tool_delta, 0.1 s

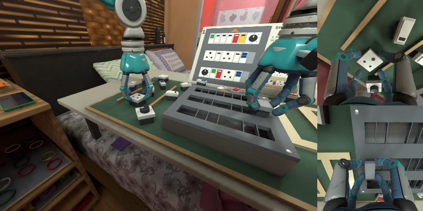R 233 122 218, 0 100 1, -24 -1 97, 38, tips 0 -26 122, 25 0 123, 0 25 122, -25 0 122. L -71 155 344, -2 100 0, 52 1 86, 56, tips 0 35 123, 35 0 123, 0 -35 123, -35 0 123. Camera 203, 0 50 87, 100 0 0

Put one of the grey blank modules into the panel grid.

R500500491500500500510t500496501i506500500m500506500r495500500 L501500506500500500501t500500500i500500500m500500500r500500500
